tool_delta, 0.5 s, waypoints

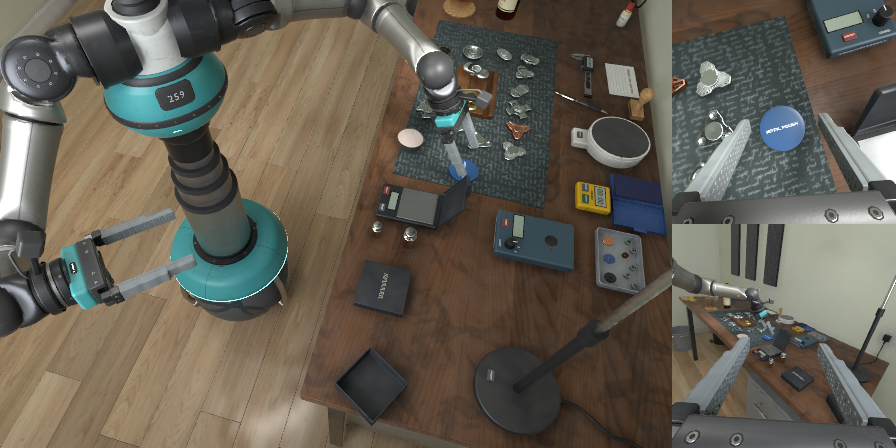R -221 558 331, 87 7 49, 49 -6 -87, 80. L 298 805 693, 45 86 -23, -45 0 -89, 80. Camera 866, 0 84 54, 100 0 0

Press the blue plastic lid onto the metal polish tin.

R500500500 L486495531500500500500
